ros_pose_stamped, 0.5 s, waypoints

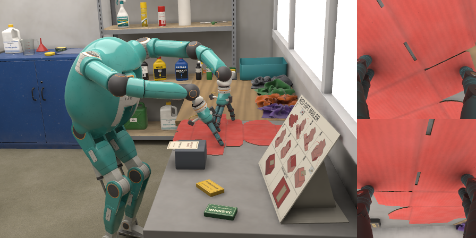R 690 -154 820, 39 28 -88, -53 85 3, 126, tips 0 -75 145, 12 74 146, -12 74 147. L 632 50 816, 0 -1 -100, 19 98 -1, 126, tips 0 76 145, 12 -74 146, -12 -74 146. Base. Camera 1409 -1762 1463, -47 83 -30, 88 48 -4
right_pose: {position: {x: 0.6895, y: -0.1539, z: 0.8197}, orientation: {x: -0.265, y: 0.932, z: 0.084, w: 0.233}}
right_gripper: {position: 0.1261}
right_thumb: {thumb_x: 0.0000, thumb_y: -0.0751, thumb_z: 0.1455}
right_index: {index_x: 0.0115, index_y: 0.0742, index_z: 0.1465}
right_middle: {middle_x: -0.0115, middle_y: 0.0737, middle_z: 0.1467}
left_pose: {position: {x: 0.6321, y: 0.0496, z: 0.8162}, orientation: {x: 0.095, y: 0.995, z: -0.003, w: 0.002}}
left_gripper: {position: 0.1261}
left_thumb: {thumb_x: 0.0000, thumb_y: 0.0759, thumb_z: 0.1451}
left_index: {index_x: 0.0115, index_y: -0.0743, index_z: 0.1465}
left_middle: {middle_x: -0.0115, middle_y: -0.0742, middle_z: 0.1465}
base: {forward: 0.0000, left: 0.0000, turn_left: 0.000}

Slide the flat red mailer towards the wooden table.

right_pose: {position: {x: 0.6393, y: -0.1389, z: 0.8116}, orientation: {x: -0.187, y: 0.951, z: 0.064, w: 0.239}}
right_thumb: {thumb_x: 0.0000, thumb_y: -0.0749, thumb_z: 0.1456}
right_index: {index_x: 0.0115, index_y: 0.0736, index_z: 0.1468}
right_middle: {middle_x: -0.0115, middle_y: 0.0736, middle_z: 0.1468}
left_pose: {position: {x: 0.6159, y: 0.0710, z: 0.8092}, orientation: {x: 0.177, y: 0.984, z: -0.002, w: 0.001}}
left_thumb: {thumb_x: 0.0000, thumb_y: 0.0751, thumb_z: 0.1454}
left_index: {index_x: 0.0115, index_y: -0.0740, index_z: 0.1466}
left_middle: {middle_x: -0.0115, middle_y: -0.0740, middle_z: 0.1466}
